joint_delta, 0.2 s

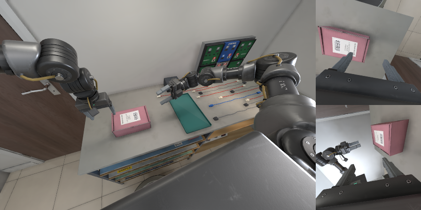R joints 92 59 -118 103 -3 49 -25, 487 -201 198, -9 96 -26, 2 -26 -97, 80. L joints 114 13 -110 108 -69 14 -2, 497 97 193, 7 -1 -100, 9 100 0, 88. Torso joints 753. Base. Camera 122 -30 606, 60 -25 -76, -39 -92 0

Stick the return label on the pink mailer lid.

done
